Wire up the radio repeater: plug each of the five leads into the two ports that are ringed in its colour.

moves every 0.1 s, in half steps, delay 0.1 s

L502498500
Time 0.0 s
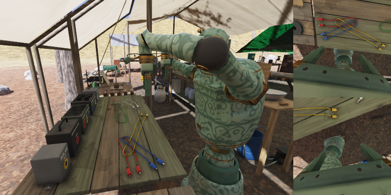C516 R532540509500600500492500600110e548514573 L500542409501600500491500600110e545499354

R502492500 L502492500e506488501
R504478499e513472502 L504478499e515464505
R506460501500500502500e518454501 L504460501500500502500e520444510
R506448501e518444501 L506444501e523434514
R504448499e516446499 L504446501e517440515
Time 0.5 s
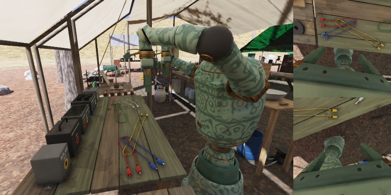C516 R532534509499600500492500600110e550509573 L500536409500600500491500600110e547493355

R500456498e514450499 L500456500e512450512
R498462498e512456500 L498464498e510456510
R498466500e510460500 L498466498e508460509
R498468500e510460500 L498468500500500500500e506460509
R500482500e509468502 Le503472506
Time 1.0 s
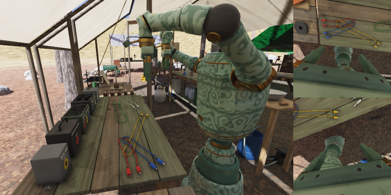C516 R532523509499600500492500600110e553496572 L500525409500600500491500600110e551479358

R500494500 L500496500
R498500500500500498500
hold
L500496500500500500500
L502496500500500500495
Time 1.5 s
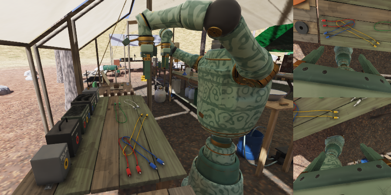C516 R531522509500600500492500600110e554492572 L499524409500600500491500600110e551476359

L508506488500496502500
L513518471499492504490
L523534447499484508500
L533548425498478511490
L539556413496474513500
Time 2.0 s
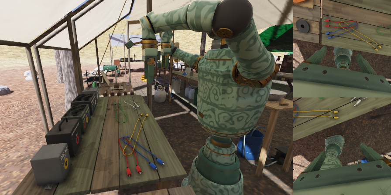C516 R531522509500600500492500600110e554492572 L504531399495600499481500598085e557479348

L540558409496472513490
L539558412496472513500
L540558409494474513490
L541556411494474511500
L540558407494472511490
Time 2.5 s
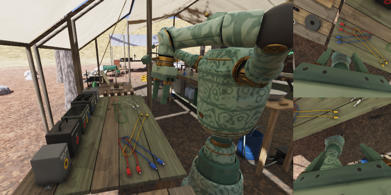C516 R531522509500600500492500600110e554492572 L513545377485599493460500592065e570487331

L540558407492472512500
L540558409492474512490
L540558409492474512500
L542558407490472510489
L542558407490472510500
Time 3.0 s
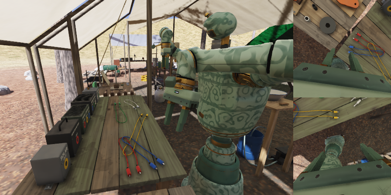C516 R532522509500600500492500600110e554492572 L524562351477595481437500577034e593506316

L540558409490474510496
L534548422491478508500
L526534444493482505500
L515518469494490503500
L506508489
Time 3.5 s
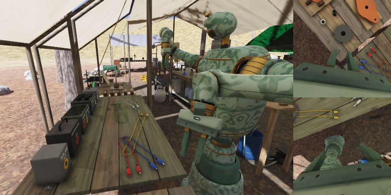C516 R532522509500600500492500600110e554492572 L531572334475592471424500565030e607516314

L502500498
hold
L500498500
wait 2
R502500498
R503502493496500501500
R504504487494500499500
R505506483489502496500
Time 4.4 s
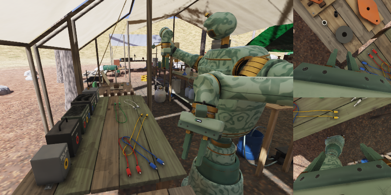C516 R532523508500600498492502600110e554493572 L531573333475592470424500565030e608517314

R505506475485504495500e499510504
R508508468480504493500e499512504
R511506461478506490500e494516501
R514506453473508487500e494520503
R516502446468510483500e494524503
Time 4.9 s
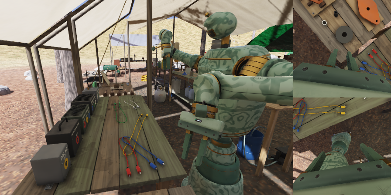C516 R533524501504599485496515599110e553496572 L532573333475592470424500565030e608517314

R523496439464514480500e497526507
R528488434458518473500
R530476429455522468500
R529466427452526460500
R529450425450530452500
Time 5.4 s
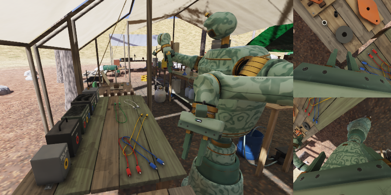C516 R539523485518586452515546588110e551503573 L532573333475592470424500565030e608517314

R525436428449532442500
R518418434447536433500
R504406446447538422500
R488394457449540412500
R467392474450540404500
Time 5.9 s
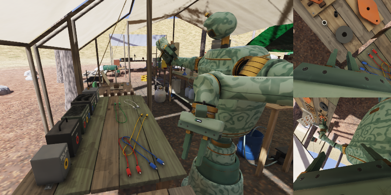C516 R543503466531534411572553545110e552514575 L531573333475592470424500565030e608517314

R443394490450538395500
R420402507451536389500
R399420525452534383500e518542511
R381442540453534377500e520544510
R368470555452532375500
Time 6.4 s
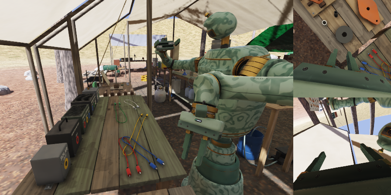C516 R527480465505477403599486508110e555522577 L531573333475592470424500565030e608517314

R362502566450530373500
R365536574450528373500
R378568577450526375500
R393596581451528377500
R415620579452530381500e526528507
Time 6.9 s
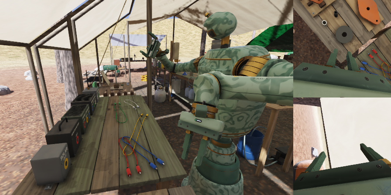C516 R494483483443466425533407517110e561531580 L531573333475592470424500565030e608517314

R437638577454534384500e526526507
R462648572460534392500e526522507
R488652569465536399500e526516507
R512648563470536406500e523512506
R531640557475538411500e521512506
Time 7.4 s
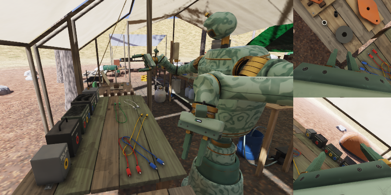C516 R480518502414516452456431557110e568536582 L531573333475592470424500565030e608517314

R547628554481536418500e521510504
R556616551489534427500e519508505
R561600546492532434500e517504505
R565584541495530442500e515504503
R566572539498528447500e513502502
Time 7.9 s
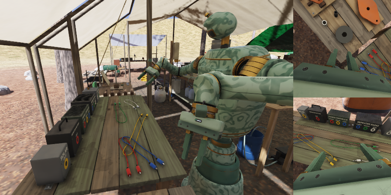C516 R492550516430565471447480582110e574539584 L531573333475592470424500565030e608517314

R561558535502524455500e511502502
R557548532503520461500e511502502
R550538527504518469500e509500502
R543528523505514475500e507500503
R534520516504510479500e505500503
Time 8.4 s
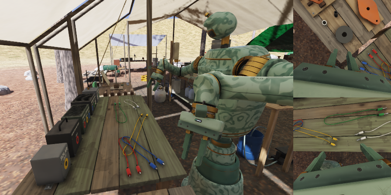C516 R507565524454587483462498592110e578539585 L531573333475592470424500565030e608517314

R525514512501508486500e504500501
R514508508502504491500e502500502
R507502505
R502500502
hold
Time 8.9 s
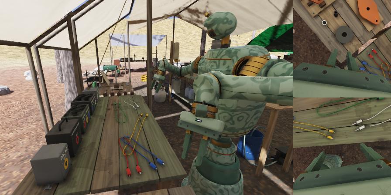C516 R512568527463592487467500594110e579539585 L531573333475592470424500565030e608517314

hold
hold
B501498500
B504494501
B509489503
B513483504
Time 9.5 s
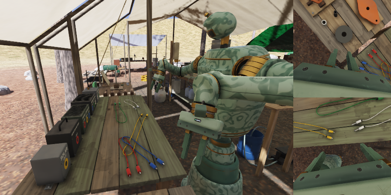C516 R511568528463592487467499594110e577539587 L530573335475592470424500565030e607517316

B517477505
B521472506
B524468508
B527464508
B530461509
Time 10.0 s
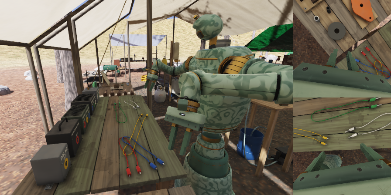C516 R496568540463592487465499594110e561539600 L521573347476592470422500563030e598517330

B531459509
B532457510
B533456510
B535454511
B534455510
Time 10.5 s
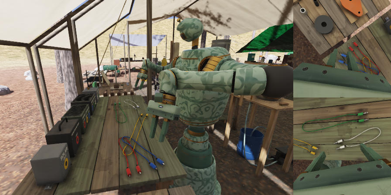C516 R474568556464592485461500592110e537539619 L505573364477592469420500560030e583517350

B533456510
B532458509
B530461509
B528463508
B525467508
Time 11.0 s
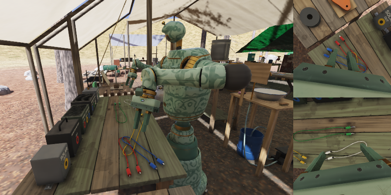C516 R452568571464592484458500591110e513539636 L490573380478592468418500557030e568517368

R502498500 B521471506
B518475506
B514481504
B510487503
B506492502
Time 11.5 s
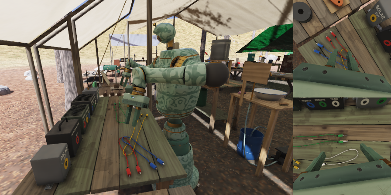C516 R440568579465592483457500590110e500539644 L481573389479592467417500556030e560517378

hold
hold
hold
hold
hold
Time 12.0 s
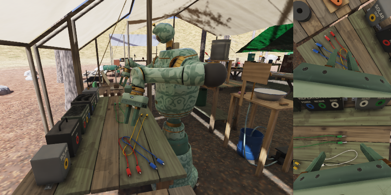C516 R440568579465592483456500590110e499539645 L481573389478592468417500556030e560517379

L506512489500486500500
L513526473500472500500
L521542458500454500500
L527552446500442500500
L530558442500436500500
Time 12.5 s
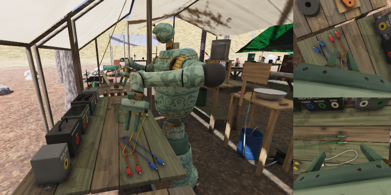C516 R440568579465592483456500590110e499539645 L485581381489592463404500529030e558517379

L530560442500434500500
L530560444500434500500
L529556448500438500500
L523542459500452500500e482506501
L515528473498468500500e490510502
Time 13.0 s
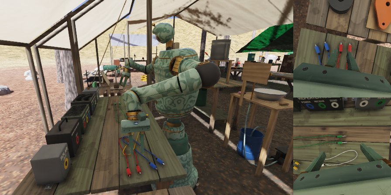C516 R440568579465592483456500590110e499539645 L492595368509592462403501477030e554517379

L508514486500484500500
L503504495500494502500
hold
hold
hold
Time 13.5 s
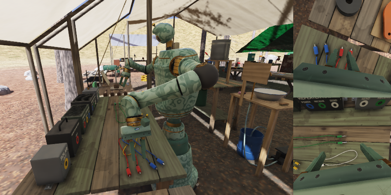C516 R440568579465592483456500590110e499539645 L493597366513592463406500467030e552518379

L498512502500500498500
L497526505500498498500
L497540505500496500500
L496544503
L496540503
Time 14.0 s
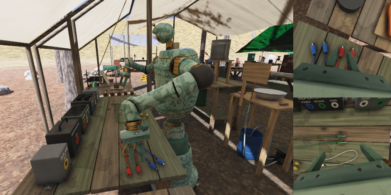C516 R440568579465592483456500590110e499539645 L493603366514592463406500465030e549519379

L498534500
L500524502500500500500
L500514500
L502506500
hold
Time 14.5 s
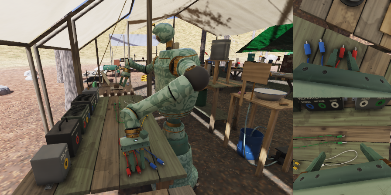C516 R440568579465592483456500590110e499539645 L492610366514592463406500465030e545520379

L500500502
L500500502500500500470
hold
hold
hold
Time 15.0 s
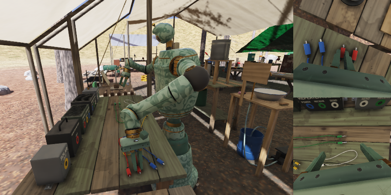C516 R440568579465592483456500590110e499539645 L492611367514592463406500465012e545520379

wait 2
L491476508500502500500
L483452517500506500500
L471424530500512500500
L461408542500520500500
L447412555500534500500
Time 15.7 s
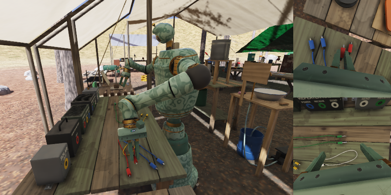C516 R440568579465592483456500590110e499539645 L488599371511592463404500471012e546519379

L436428563498546500500
L426450573498556498500
L421472578500560500500
L419486580500562500500e437488512
L421492580500562500500e439488513
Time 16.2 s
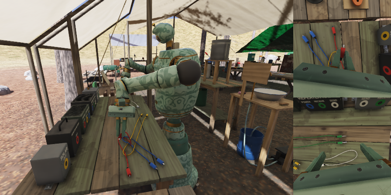C516 R440568579465592483456500590110e499539645 L468585391492592461402500521012e534514381

L422496582500562500500e440492515
L422500582502562502500e440500519
L422502582502562502500
L422506582500562502500
L424510581500562502500
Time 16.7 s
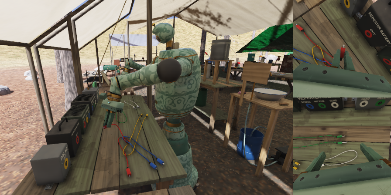C516 R440568579465592483456500590110e499539645 L449585410474592470425500566012e521514385

L424514581500562502500
L422518584500564500500
L426522583502560500500
L443520563502548502500
L463514541500532502500e471508522
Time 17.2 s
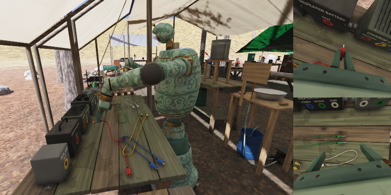C516 R440568579465592483456500590110e499539645 L430590432463592488470500595012e506518394

L481506520500516502500
hold
hold
hold
hold
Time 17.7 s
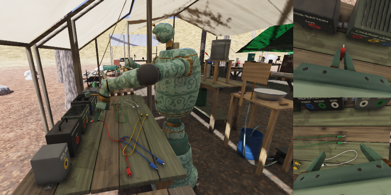C516 R440568579465592483456500590110e499539645 L427591436461592493480500598012e502519396

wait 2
L488514514
L475530531
L466540545500502500500
L462538546
L462532536
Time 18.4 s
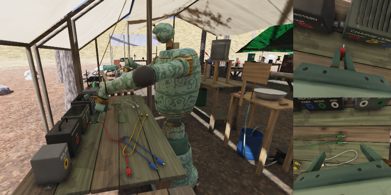C516 R440568579465592483456500590110e499539645 L421598442462592493481500598012e494524404

L465520521
L473508507
L486500501
L496498499
hold
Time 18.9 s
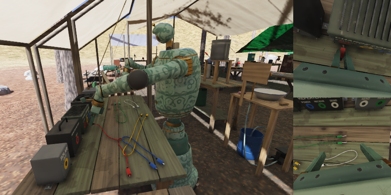C516 R440568579465592483456500590110e499539645 L415602446462592493481500598012e490526409

hold
L498500498
L494500499
L492498499
L492498499498500500500
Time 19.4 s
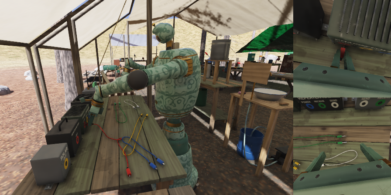C516 R440568579465592483456500590110e499539645 L413602446462592493481500598012e490527410

L491498498
L489498498
L489498496
L487500496
L485500495
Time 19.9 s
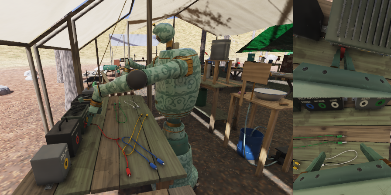C516 R440568579465592483456500590110e499539645 L412602446462592492481500598012e489527411

L485500495
L483500495
L480500493
hold
L480500493
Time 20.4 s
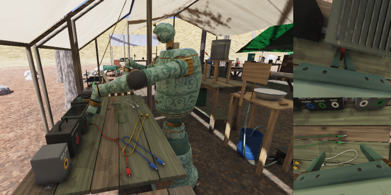C516 R440568579464592483456500590110e499539645 L411602445463593492481500598012e488527412

hold
hold
L487500496
L495500497
L500500500
L504500499500500502500
